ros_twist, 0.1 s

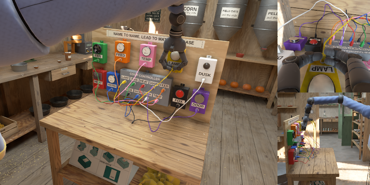R 917 -327 304, 23 5 -97, -18 98 1, 3, tips 0 -15 160, 15 9 161, -15 13 162. Base. Camera -8 -683 542, 80 48 -37, 54 -84 8

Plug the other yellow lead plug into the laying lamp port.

twist: {linear: {x: 0.025, y: -0.005, z: 0.000}, angular: {x: 0.00, y: 0.00, z: 0.00}}
gripper: {position: 0.000}
thumb: {thumb_x: 0.000, thumb_y: 0.000, thumb_z: 0.000}
index: {index_x: 0.000, index_y: 0.000, index_z: 0.000}
middle: {middle_x: 0.000, middle_y: 0.000, middle_z: 0.000}
cmd_vel: {linear: {x: 0.000, y: 0.000}, angular: {z: 0.00}}
